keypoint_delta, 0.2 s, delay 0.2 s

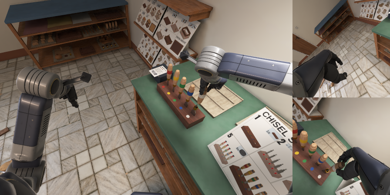R 253 442 418, 0 100 0, 74 0 67, 19, tips 15 29 124, 24 63 126, 6 63 125, -10 43 56, -22 41 51. L -290 446 362, 0 100 0, 38 0 -92, 17, tips 15 -25 125, 15 -69 126, 6 -43 74, -10 -41 66, -21 -39 59. Base. Camera 689, 0 76 65, 100 0 0

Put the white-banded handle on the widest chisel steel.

R497500500510500509489500490t502518494i498489497m500492497r500500500l500500500 L500500500t500501500i500500500m500500500r500500500l500500500 B500500500
